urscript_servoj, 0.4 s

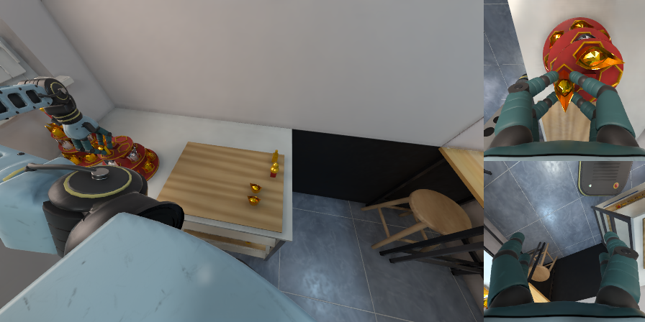R joints 137 102 -113 134 -80 112 126, 299 -367 1062, 0 0 -100, 0 100 0, 112, tips 19 -66 131, 19 66 131, -19 66 131, -19 -66 131. L joints 60 124 -88 79 -69 71 -24, 136 713 947, 0 0 -100, 92 40 0, 14, tips 18 15 131, 19 -16 131, -19 -15 131, -19 16 131. Torso joints 702. Base. Head 36 52. Camera 111 45 1396, 50 36 -79, 59 -81 0
servoj([2.3854, 1.7845, -1.9662, 2.3425, -1.3935, 1.9634, 2.1986]) # right
rq_move(0) # right
set_thumb([0.019, -0.066, 0.131]) # right
set_index([0.019, 0.066, 0.131]) # right
set_middle([-0.019, 0.066, 0.131]) # right
set_ring([-0.019, -0.066, 0.131]) # right
servoj([1.0467, 2.1616, -1.5299, 1.3854, -1.2011, 1.2401, -0.4194]) # left
rq_move(222) # left
set_thumb([0.018, 0.015, 0.131]) # left
set_index([0.019, -0.016, 0.131]) # left
set_middle([-0.019, -0.015, 0.131]) # left
set_ring([-0.019, 0.016, 0.131]) # left
set_torso([0.702])
set_base([0.000, 0.000, 0.0000])
set_head([0.6266, 0.9071])

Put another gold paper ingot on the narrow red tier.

servoj([1.0546, 2.1480, -1.5578, 1.3819, -1.2016, 1.2165, -0.4663]) # left
rq_move(224) # left
set_thumb([0.018, 0.014, 0.131]) # left
set_index([0.018, -0.016, 0.131]) # left
set_middle([-0.019, -0.014, 0.131]) # left
set_ring([-0.020, 0.016, 0.131]) # left
set_base([0.000, 0.000, -0.0003])
set_head([0.6256, 0.9076])
